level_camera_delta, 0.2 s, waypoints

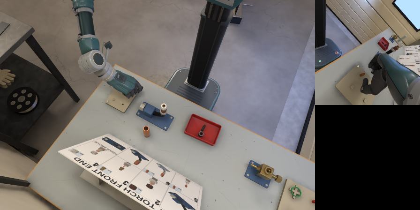R -124 817 442, 1 100 0, 97 -1 -24, 22, tips 17 21 107, 17 72 108, 7 43 74, -10 40 66, -22 39 59. Camera 863, 0 91 42, 100 1 0

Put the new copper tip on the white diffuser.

R500515500500500500493t500505499i500495500m500500499r500500500l500500500
